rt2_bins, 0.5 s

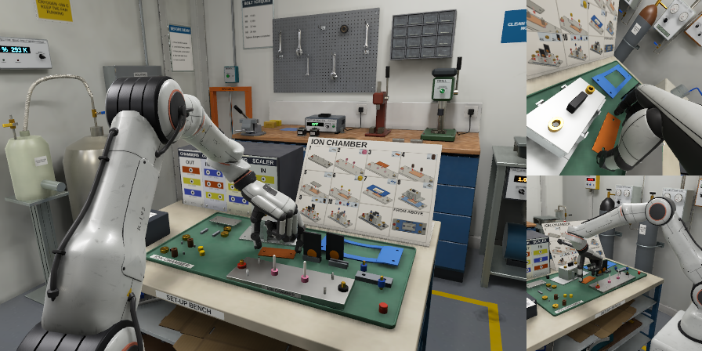R 694 7 31, 0 0 -100, 15 -99 0, 63, tips 22 9 176, 21 124 178, 9 62 105, -14 57 94, -30 55 84. Base. Camera -169 -343 491, 88 40 -27, 40 -91 -3

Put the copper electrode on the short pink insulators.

0 128 128 124 128 128 128 137 128 128 128 128 128 128 128 128 128 128 128 128 128 128 128 128 128 128
